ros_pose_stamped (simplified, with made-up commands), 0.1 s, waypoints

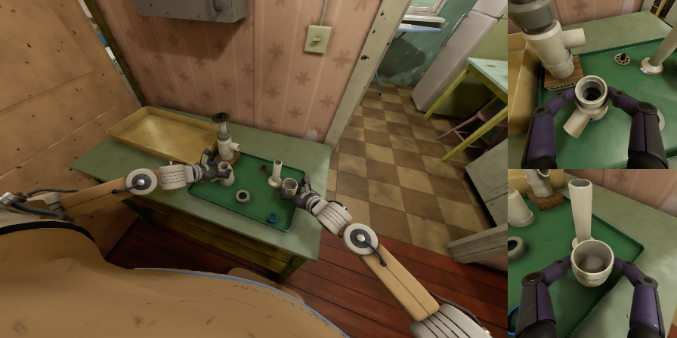R 489 30 62, 62 57 -54, 68 -74 1, 55, tips 0 -36 146, 0 35 146. L 460 305 94, 77 -20 -60, -25 -97 0, 40, tips 0 27 146, 0 -29 146. Base. Head 21 50. Camera 88 29 626, 60 23 -77, 36 -93 0
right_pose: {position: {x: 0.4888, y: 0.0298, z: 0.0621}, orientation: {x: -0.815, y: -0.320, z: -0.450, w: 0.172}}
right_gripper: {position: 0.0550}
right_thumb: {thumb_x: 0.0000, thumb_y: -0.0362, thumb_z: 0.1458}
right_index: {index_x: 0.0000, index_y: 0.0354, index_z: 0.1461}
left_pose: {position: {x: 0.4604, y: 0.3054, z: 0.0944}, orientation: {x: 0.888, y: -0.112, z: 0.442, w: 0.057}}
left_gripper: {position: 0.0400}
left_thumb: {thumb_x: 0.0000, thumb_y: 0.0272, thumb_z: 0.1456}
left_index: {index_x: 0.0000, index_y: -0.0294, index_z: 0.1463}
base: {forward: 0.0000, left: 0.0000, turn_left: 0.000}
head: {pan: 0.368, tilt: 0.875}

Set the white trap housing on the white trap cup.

right_pose: {position: {x: 0.4392, y: 0.0820, z: 0.0554}, orientation: {x: -0.806, y: -0.342, z: -0.444, w: 0.190}}
right_gripper: {position: 0.0403}
right_thumb: {thumb_x: 0.0000, thumb_y: -0.0128, thumb_z: 0.1398}
right_index: {index_x: 0.0000, index_y: 0.0015, index_z: 0.1361}
left_pose: {position: {x: 0.4609, y: 0.3059, z: 0.0943}, orientation: {x: 0.888, y: -0.108, z: 0.443, w: 0.055}}
left_gripper: {position: 0.0255}
left_thumb: {thumb_x: 0.0000, thumb_y: 0.0061, thumb_z: 0.1381}
left_index: {index_x: 0.0000, index_y: 0.0040, index_z: 0.1335}
base: {forward: 0.0001, left: -0.0006, turn_left: 0.000}
head: {pan: 0.365, tilt: 0.875}
